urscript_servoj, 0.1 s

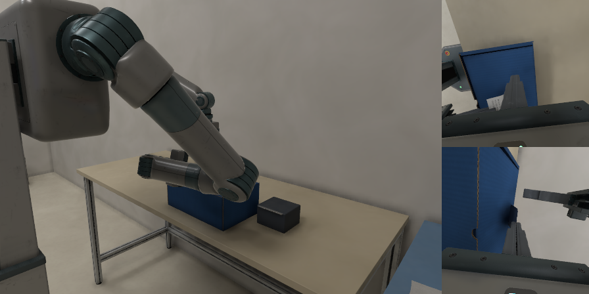R joints 41 17 -100 115 -37 -102 3, 546 -4 179, 97 -1 -26, 26 0 97, 0. L joints 93 18 -119 90 93 -62 -20, 624 78 183, 0 -1 -100, 100 -1 0, 0. Torso joints 877. Base. Camera -210 -812 528, 70 67 -23, 69 -72 0
servoj([0.7194, 0.2998, -1.7393, 2.0009, -0.6461, -1.7797, 0.0514]) # right
rq_move(255) # right
servoj([1.6273, 0.3224, -2.0772, 1.5715, 1.6270, -1.0752, -0.3556]) # left
rq_move(255) # left
set_torso([0.877])
set_base([0.000, 0.000, 0.0000])

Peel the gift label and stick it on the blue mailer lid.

servoj([0.7063, 0.2980, -1.7464, 1.9870, -0.6588, -1.7754, 0.0616]) # right
rq_move(254) # right
set_base([0.000, 0.000, -0.0001])
